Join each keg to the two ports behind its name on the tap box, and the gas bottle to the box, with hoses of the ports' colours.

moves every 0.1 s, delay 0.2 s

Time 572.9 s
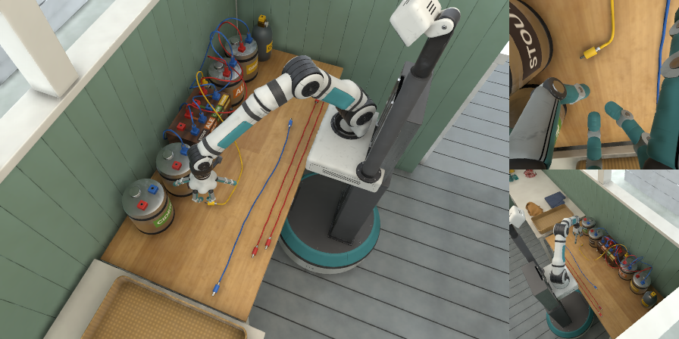C559 R451814411495600498505498400029t500477647i613463629m514518647r487519647l388464629e533695446

R501517501
hold
hold
hold
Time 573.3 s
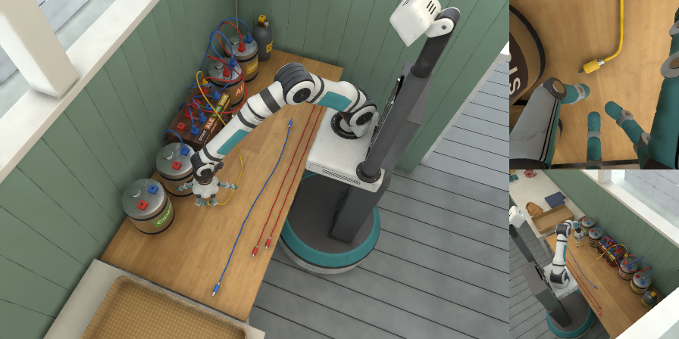C559 R451824413495600498505498400029t500477647i613463629m514518647r487519647l388464629e530699445

R503508504500498502500
R506519508501496503500
R508528511501494504500
R507531511501493504500
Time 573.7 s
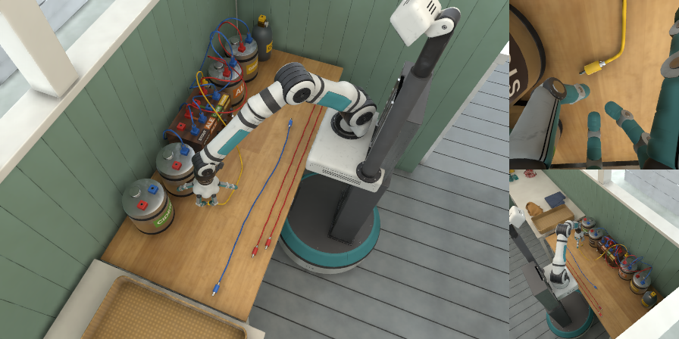C559 R452828414493600498508499400029t500477647i613463629m514518647r487519647l388464629e529699445

R505529508
R503525503
R502521500500500501500
R502517500
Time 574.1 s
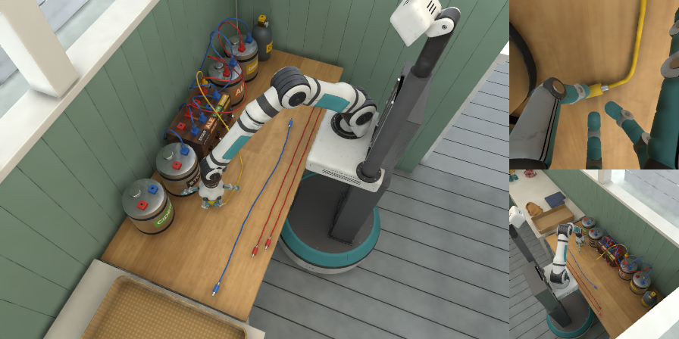C559 R454839417490599498514500401029t500477647i613463629m514518647r487519647l388464629e527702445

R501509500
R501503501
hold
Rm500502501
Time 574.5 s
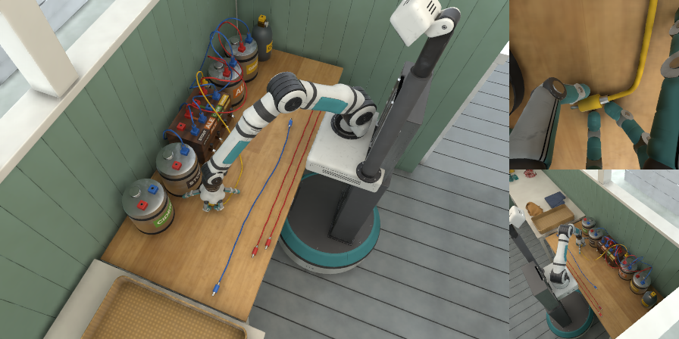C559 R454845417489599498514500401029t500477647i613463629m513517646r487519647l388464629e524706443

Rt500502500m499500501r501498500
Rt500505500m498497501r503496500
Rr503496500
Rt500505500m497497501r503495500
Rt500505500m497497500r504495499
Rt500500499m500501501r504495500
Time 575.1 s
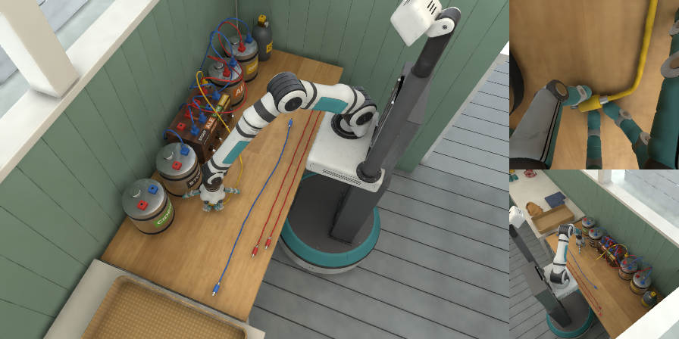C559 R454845417489599498514500401021t500481647i613463629m511515646r489515647l388464629e524706443

Rm501501500r504495500
Rt500509496i499500501m496494497r504495497l500500501
Rt500524486i495502504m488484489r511485488l502501502
Rt500535475i494502505m482475479r517477477l505501505
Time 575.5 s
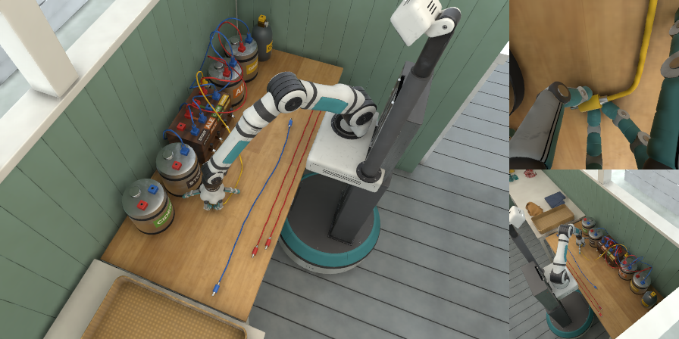C559 R454845417489599498514500401018t500481646i613463629m511515646r492511648l388464629e524706443

Rt500536470i494502505m481473476r518473473l506502505
Rt500535471i494502505l506502505
Ri494502505l506502505
Rt500534472i494502504l506502505
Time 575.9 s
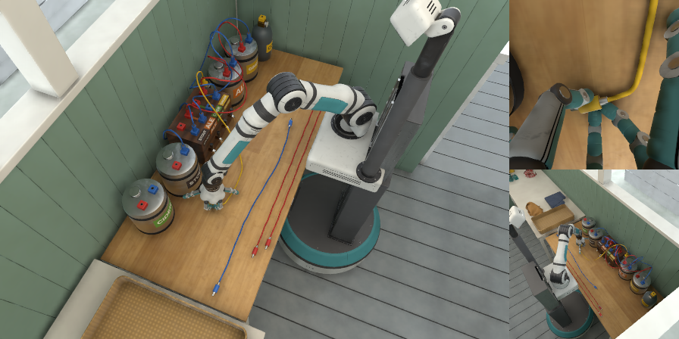C559 R454845417489599498514500401013t500485646i607465634m509513645r493511646l392465634e524707443

Ri494502504l506502504
Rt500527481i496501503m486479484r514478482l504501503
Rt500510495i500500501m495492496r505492495l499500499
Rt500499500i502499499m501500500r500501500l495499497
